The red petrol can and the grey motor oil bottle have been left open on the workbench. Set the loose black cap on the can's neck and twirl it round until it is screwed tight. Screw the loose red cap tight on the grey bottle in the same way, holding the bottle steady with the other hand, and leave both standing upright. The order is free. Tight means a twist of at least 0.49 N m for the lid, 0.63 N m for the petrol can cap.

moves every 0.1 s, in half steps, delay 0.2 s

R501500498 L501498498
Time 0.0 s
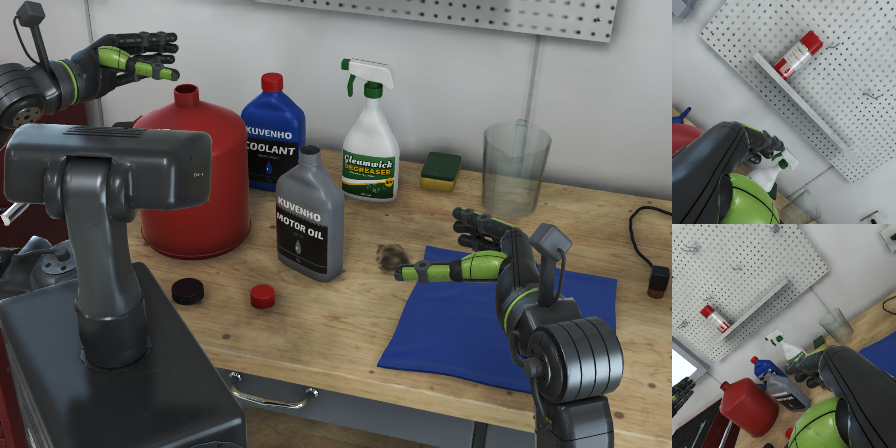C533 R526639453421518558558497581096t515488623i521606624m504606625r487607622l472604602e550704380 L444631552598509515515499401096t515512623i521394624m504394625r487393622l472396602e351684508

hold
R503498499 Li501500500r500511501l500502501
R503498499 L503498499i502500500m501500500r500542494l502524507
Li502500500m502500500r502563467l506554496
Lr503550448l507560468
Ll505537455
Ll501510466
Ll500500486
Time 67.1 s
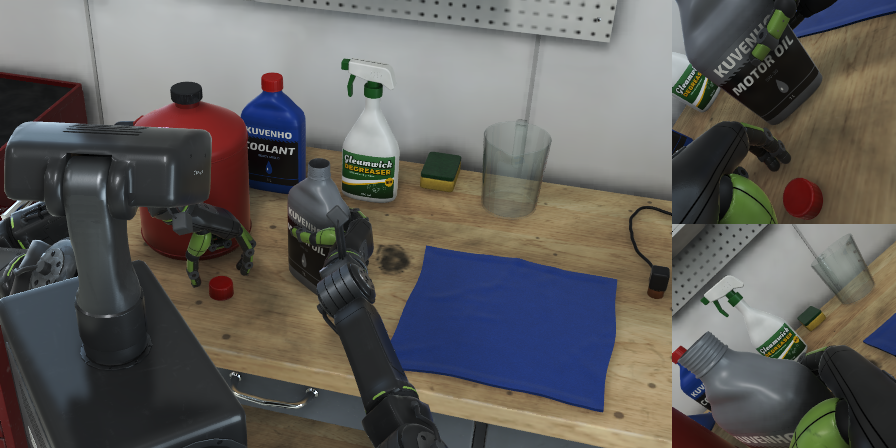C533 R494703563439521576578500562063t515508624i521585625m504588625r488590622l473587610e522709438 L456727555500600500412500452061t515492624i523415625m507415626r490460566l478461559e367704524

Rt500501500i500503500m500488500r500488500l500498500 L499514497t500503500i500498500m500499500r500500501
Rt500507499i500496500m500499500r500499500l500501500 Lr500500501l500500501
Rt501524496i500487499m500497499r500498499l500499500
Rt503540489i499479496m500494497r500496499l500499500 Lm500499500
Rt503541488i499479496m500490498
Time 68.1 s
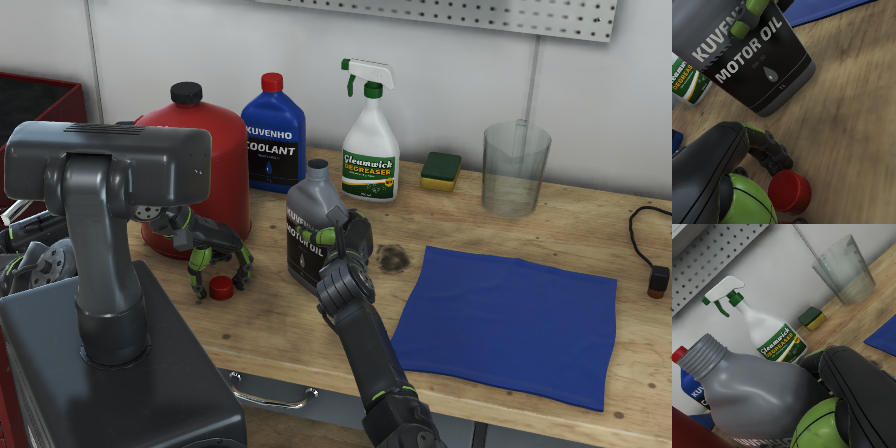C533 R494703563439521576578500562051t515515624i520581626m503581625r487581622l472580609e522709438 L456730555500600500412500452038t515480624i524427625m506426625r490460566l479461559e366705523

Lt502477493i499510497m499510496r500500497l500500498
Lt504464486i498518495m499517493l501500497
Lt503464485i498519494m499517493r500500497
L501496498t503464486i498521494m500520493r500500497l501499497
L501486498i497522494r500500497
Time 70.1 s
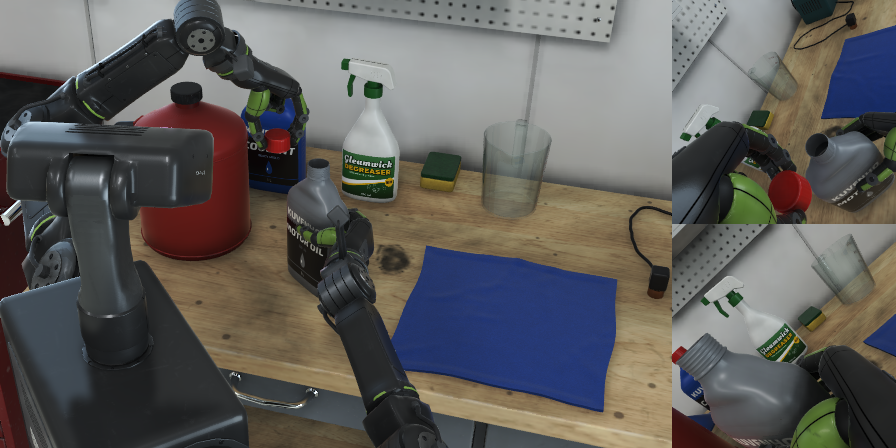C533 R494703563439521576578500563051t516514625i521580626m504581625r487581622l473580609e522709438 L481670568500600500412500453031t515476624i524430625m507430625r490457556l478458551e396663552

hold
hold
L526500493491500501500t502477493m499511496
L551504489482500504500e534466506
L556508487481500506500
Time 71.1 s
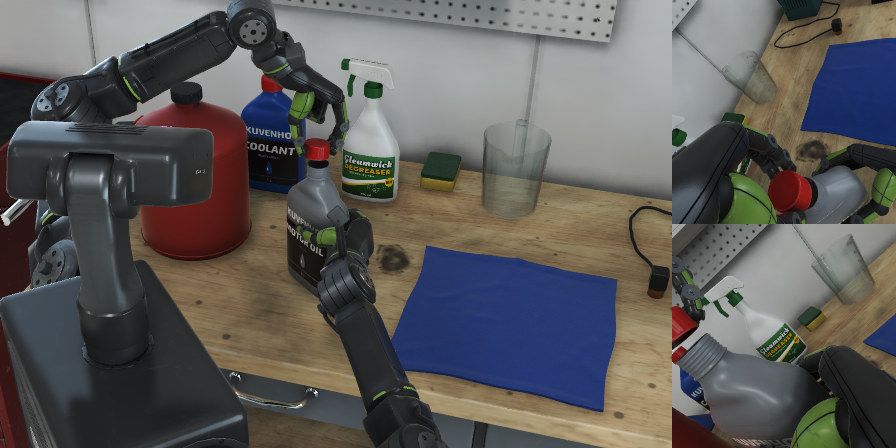C533 R494703563439521576578500562051t515514624i521580626m504581625r487581622l473580609e522709438 L495673566495598483412488454031t515476624i524430625m506430625r490457556l478458551e408655554

L497508490500500500500
Ri499477495r501494499l499497500 L498504489503500497500
L498504489510500497500
L497504490516500497500
L497506490519500494500
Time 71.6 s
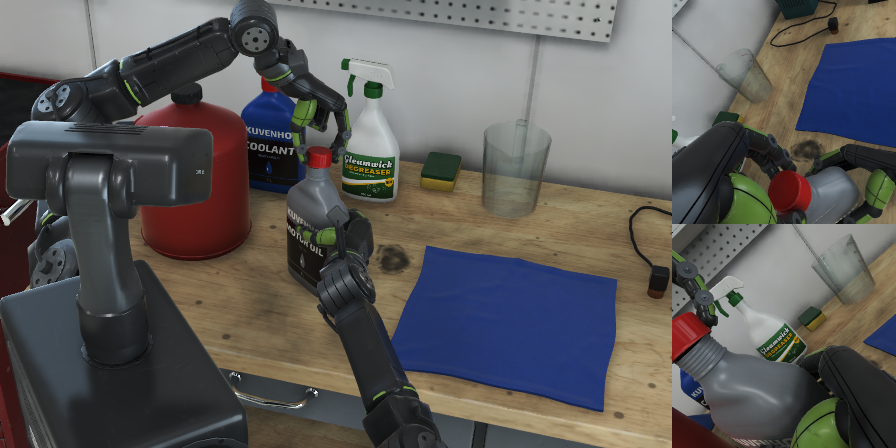C533 R494703563439521576578500563051t515514624i521580625m504581625r488581621l472580609e522709438 L495676564496599487412491453031t515476624i524430625m506430625r490457556l478458551e406656554

Rt501542486l500496500 L497506490517500494500
L498502495510500497500
L499498497504500500500
hold
L500498496
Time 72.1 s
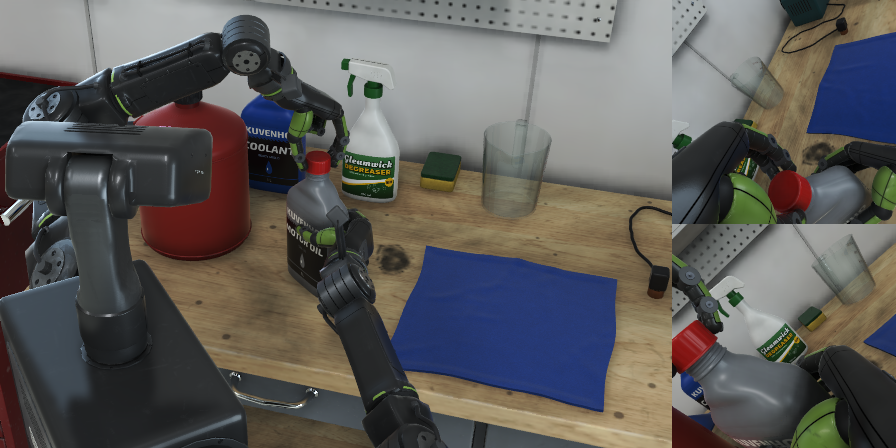C533 R494703563439521576578500563051t515514624i521580625m504580625r488580621l472579609e522709438 L495677564500600498412499453031t515476624i524430625m506430625r490457556l478458551e403658554

hold
L499506497503500499500
L499514497504506500500
L499510497504532500500
L499502497502562501500
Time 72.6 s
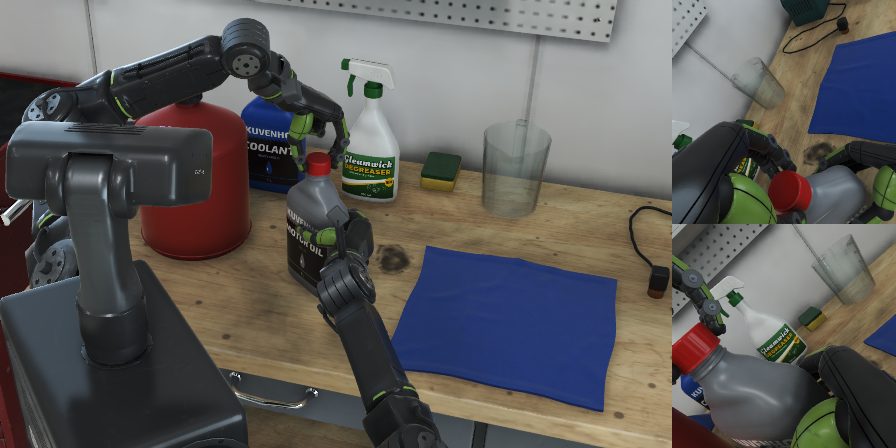C533 R494703563439521576578500562051t515514624i521580625m504580625r488580621l472579609e522709438 L494679564500600499411500454031t515476624i524430625m506430625r490457556l478458551e403659554

L499502497500584500500t503476493i497513496m501510497
L499502497500594500500e516494504
L499502497500598500500
L500502496499600502500t502472491i498516496m500513496
L500502496499600502500t501471491
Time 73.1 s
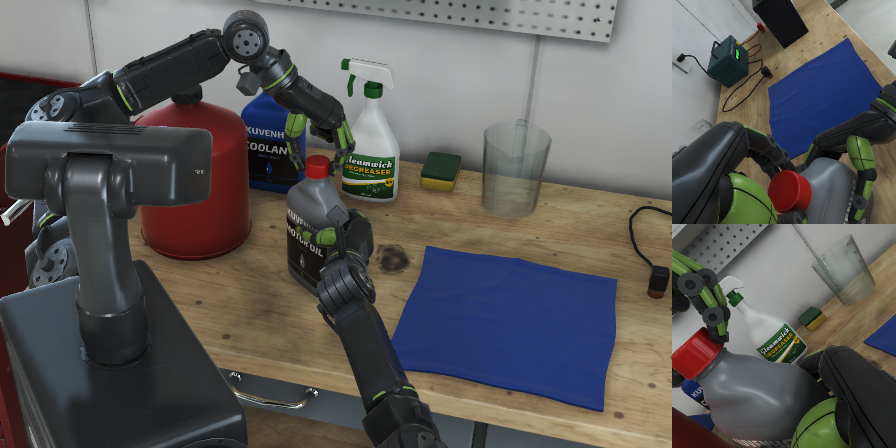C533 R494703563439521576578500562051t515514624i521580625m504580625r488580621l472579609e522709438 L494679564500600500404500527031t516476624i523429625m506430625r490457556l478458551e406659555

L500502496500598500500t501471490i499516495e576478507
L500502496500598500500t501473491i499515496m500512496
Rt501542487r500495500l501496501 L500502496502596501500
L500502496499576502500
L500502496499552502500e554488492
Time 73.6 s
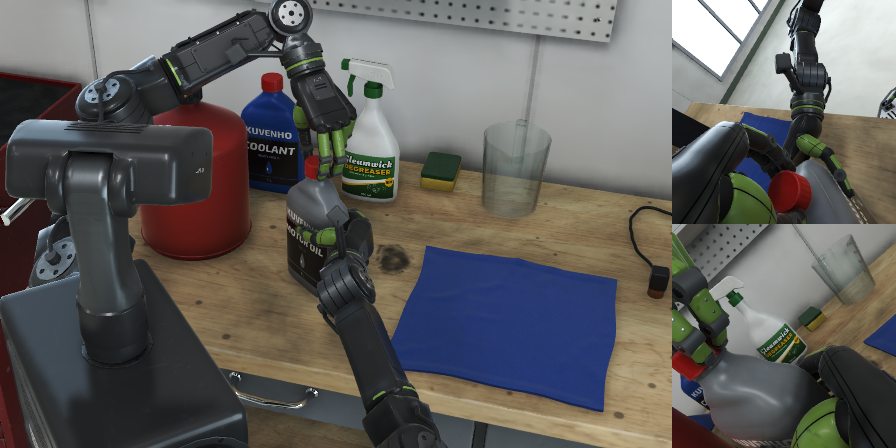C533 R494703563439521576578500562051t515514624i521580625m504580625r488580622l472579609e522709438 L495679564501600500469500595031t515476624i524430625m506430625r490457556l478458551e427654556

Rl501498500 L498502495501542503500t502474492m500511497e538478489
L498502495502532501500e528472489
hold
R499498497 L499502497t501475493i498513497m500510497
Lt501476493
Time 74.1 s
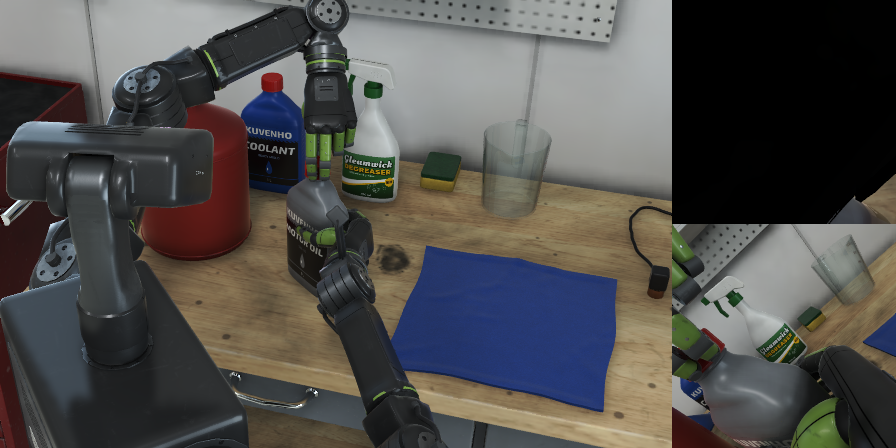C533 R494703563439521576578500562051t515514624i521580625m504580625r487580622l473579609e522709438 L495679564501600500496500600031t515477624i524430625m507431625r490457556l478458551e435649553

hold
Lt500488498i499506499m500505499
L499500497t500499500i501500500m500501500
Lt500502500i500498500m500498500
Rl499498500 Lt500503500i500496500m500496500
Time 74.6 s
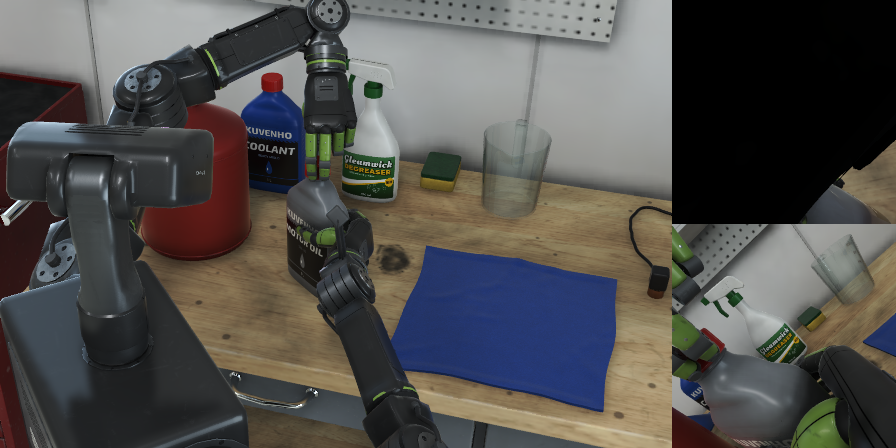C533 R494703563439521576578500562051t515514624i521580625m504580625r487580622l473579609e522709438 L495679564501600500496500600033t515478624i524430625m506430625r490457556l478458551e436649553

Lt500510500i499489500m500489500r500501502l500501501
Lt500510500i500490500m500489500r500503503l500501503
Lt500506500i500495500m500494500r500501505l500501503
Lt500501500r500501503l501501505
L500496496r500500502l500500503
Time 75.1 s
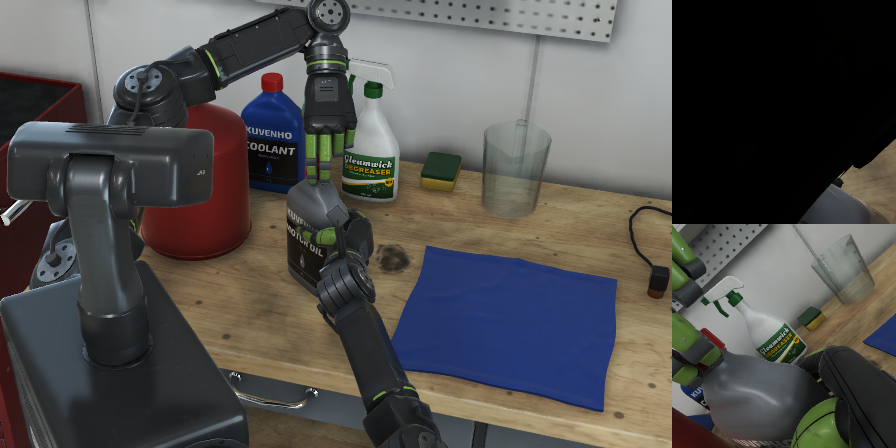C533 R494703563439521576578500562051t515514624i521580625m504580625r487580622l472580609e522709438 L495680564500600500496500600054t515488624i524419625m506418625r490459559l478459554e436649553

Lr500500502l500500503
Rl501497500 L500496496500482500500r500500502
L500496496500448500500r500500502e453502506
L496496499500420500500r500500502l501500501
L494496498501404498500r500500502
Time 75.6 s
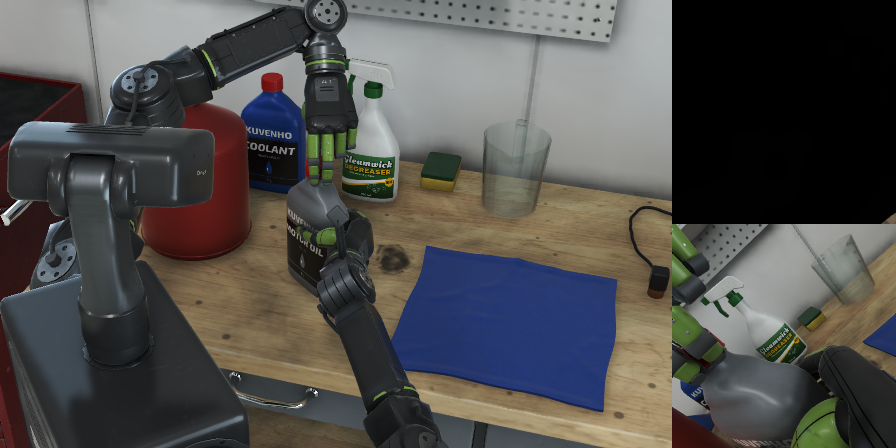C533 R494703563439521576578500562051t515514624i521580625m504580625r487580622l472579609e522709438 L495679564500600500470499595053t515487624i524419625m506419625r490459563l478460558e431649554

L497498497501396498500r500500502e400520499
L500496496501394498500l500501501
L501496496499396497500r500501501
L501496498499396497500
L499496497501396498500
